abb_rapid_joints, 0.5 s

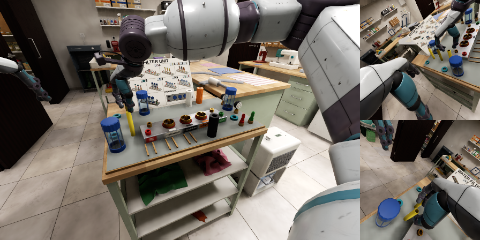R joints -11 127 56 115 81 -62 62, 747 -225 160, -1 0 -100, 100 1 -1, 36, tips 22 30 153, 34 86 155, 9 86 154. L joints 114 29 -43 95 75 -94 7, 797 49 226, 0 -1 -100, -65 76 -1, 119, tips 21 14 152, 30 -130 154, 6 -130 154. Torso joints 280. Camera 245 -59 392, 64 -56 -52, -66 -75 0
T_ROB_R: MoveAbsJ [-10.6,126.9,56.1,114.7,81.3,-62.1,61.8], vmax, fine, tool0;
T_ROB_R: g_MoveTo 36.1;
T_ROB_R: Set_thumb [21.6,29.5,153.2];
T_ROB_R: Set_index [33.6,86.2,154.6];
T_ROB_R: Set_middle [8.9,85.8,154.5];
T_ROB_L: MoveAbsJ [114.0,28.5,-43.2,94.5,74.9,-93.8,6.6], vmax, fine, tool0;
T_ROB_L: g_MoveTo 119.0;
T_ROB_L: Set_thumb [21.4,13.5,151.9];
T_ROB_L: Set_index [29.9,-129.6,153.6];
T_ROB_L: Set_middle [5.8,-130.1,154.5];
Set_torso [280.0];

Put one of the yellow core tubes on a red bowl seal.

T_ROB_R: MoveAbsJ [-12.5,126.5,54.4,116.2,77.5,-59.8,64.6], vmax, fine, tool0;
T_ROB_R: g_MoveTo 25.5;
T_ROB_R: Set_thumb [21.6,34.4,153.2];
T_ROB_R: Set_index [33.6,79.4,154.6];
T_ROB_R: Set_middle [8.9,79.6,154.5];
